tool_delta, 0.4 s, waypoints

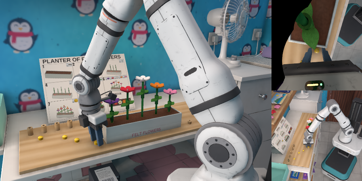R -134 425 721, 10 99 9, 65 1 -76, 34. Base. Camera 454, 0 31 95, 100 -1 0

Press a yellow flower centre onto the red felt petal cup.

R500500500500500500466 B500500500
